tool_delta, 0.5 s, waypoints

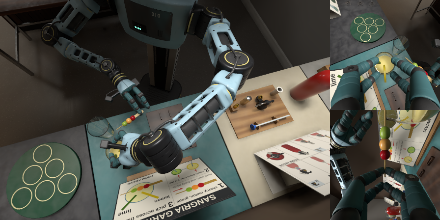R -55 561 194, 64 1 -77, 0 100 1, 0, tips 18 -6 130, 19 6 130, -19 2 128, -19 -8 129. L -118 505 41, -57 82 7, 13 0 99, 24, tips 19 20 131, 19 -20 131, -19 -19 131, -19 19 131. Camera 795, 5 95 32, 100 -5 0

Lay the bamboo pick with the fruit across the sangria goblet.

R587469541500500500500t501526483i501463470m500469473r500534474 L425489454519500473499t500499500i500500500m500500500r500500500
